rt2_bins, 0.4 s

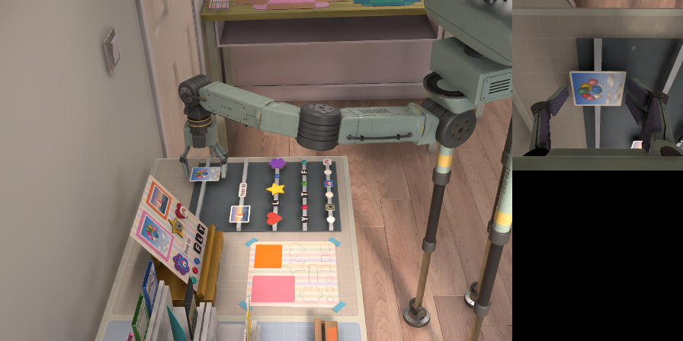R 804 -254 25, 3 8 -100, -93 37 0, 93. Base. Camera 1050 1100 1031, -22 -77 -60, -95 32 -6

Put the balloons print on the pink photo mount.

0 128 128 128 128 128 128 84 128 128 128
